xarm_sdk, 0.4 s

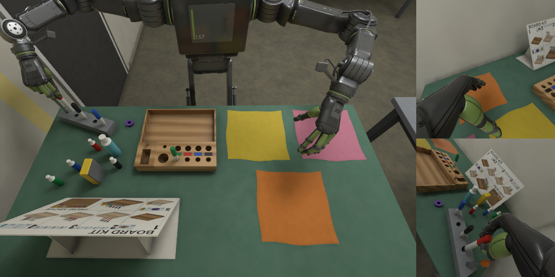R 273 -617 179, 4 0 -100, 93 37 4, 10, tips 15 34 124, 24 59 126, 7 61 126, -10 42 56, -22 42 51. L 522 256 204, -5 -46 -89, -99 11 0, 96, tips 15 12 123, 21 -106 124, 4 -106 125, -13 -107 122, -28 -104 102. Base. Camera 858 -33 760, -51 0 -86, 4 100 -2
right.set_servo_cartesian([272.6, -616.6, 178.9, 177.7, 0.7, 111.6])
right.set_gripper_position(92)
right.move_thumb(15.4, 34.1, 124.2)
right.move_index(24.0, 58.6, 125.6)
right.move_middle(6.7, 60.6, 125.6)
right.move_ring(-9.9, 41.7, 56.5)
right.move_little(-21.9, 41.6, 50.7)
left.set_servo_cartesian([521.5, 255.9, 204.0, -179.8, -27.4, -96.7])
left.set_gripper_position(850)
left.move_thumb(15.1, 12.0, 123.1)
left.move_index(21.1, -105.6, 124.2)
left.move_middle(4.0, -106.2, 125.3)
left.move_ring(-12.5, -106.9, 121.5)
left.move_little(-28.1, -104.4, 102.2)
base.move(0.0, 0.0, 0.0)

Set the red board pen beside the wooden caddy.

right.set_servo_cartesian([273.7, -614.5, 242.1, 177.7, 0.6, 111.6])
right.set_gripper_position(0)
right.move_thumb(16.7, 47.1, 120.0)
right.move_index(22.7, 52.3, 123.6)
right.move_middle(5.8, 52.6, 122.6)
right.move_ring(-10.7, 42.4, 55.8)
right.move_little(-21.6, 41.7, 50.6)
left.set_servo_cartesian([521.4, 255.9, 204.1, -179.8, -27.4, -96.7])
base.move(0.0, 0.2, 0.0)
